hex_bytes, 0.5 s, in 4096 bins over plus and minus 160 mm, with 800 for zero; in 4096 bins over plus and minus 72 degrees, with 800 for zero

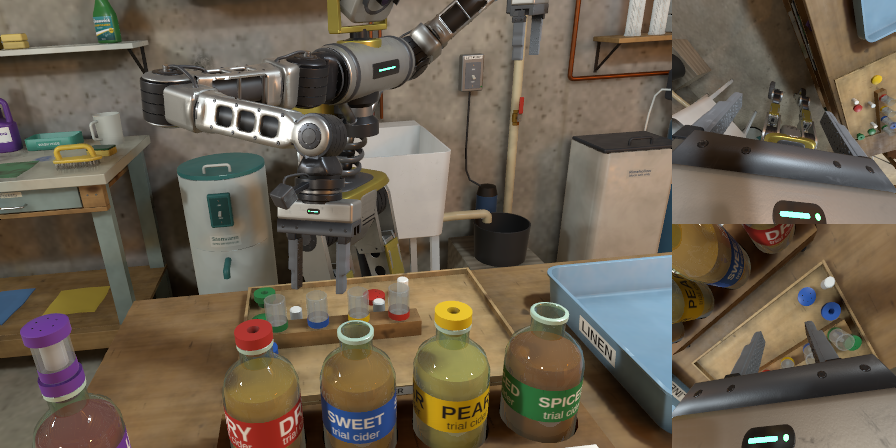R -44 360 653, -7 97 -23, -95 1 31, 57. L 403 102 1157, 0 100 0, -57 0 -82, 110. Base. Camera 529, -2 38 92, 100 5 0

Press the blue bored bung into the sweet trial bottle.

6F8C69B3F7A37CA9BB7B8800800800800800800000800800800
